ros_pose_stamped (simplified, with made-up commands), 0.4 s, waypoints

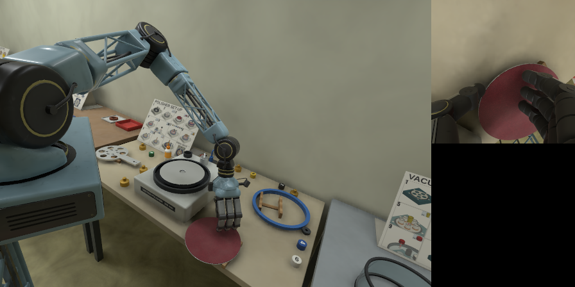R 571 17 40, -6 -26 -96, -25 -93 27, 61, tips 0 -43 176, 30 40 178, 0 41 178, -30 40 178. Base. Camera 162 -456 630, 52 75 -41, 85 -51 13
pose: {position: {x: 0.5715, y: 0.0171, z: 0.0404}, orientation: {x: 0.982, y: -0.130, z: -0.015, w: 0.134}}
gripper: {position: 0.0607}
thumb: {thumb_x: 0.0000, thumb_y: -0.0432, thumb_z: 0.1758}
index: {index_x: 0.0303, index_y: 0.0402, index_z: 0.1782}
middle: {middle_x: 0.0000, middle_y: 0.0408, middle_z: 0.1778}
ring: {ring_x: -0.0303, ring_y: 0.0403, ring_z: 0.1777}
base: {forward: 0.0000, left: 0.0000, turn_left: 0.000}

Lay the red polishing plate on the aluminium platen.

pose: {position: {x: 0.5603, y: 0.0076, z: 0.0623}, orientation: {x: 0.984, y: -0.145, z: -0.013, w: 0.101}}
gripper: {position: 0.0589}
thumb: {thumb_x: 0.0000, thumb_y: -0.0410, thumb_z: 0.1759}
index: {index_x: 0.0303, index_y: 0.0383, index_z: 0.1782}
middle: {middle_x: 0.0000, middle_y: 0.0393, middle_z: 0.1778}
ring: {ring_x: -0.0303, ring_y: 0.0388, ring_z: 0.1777}
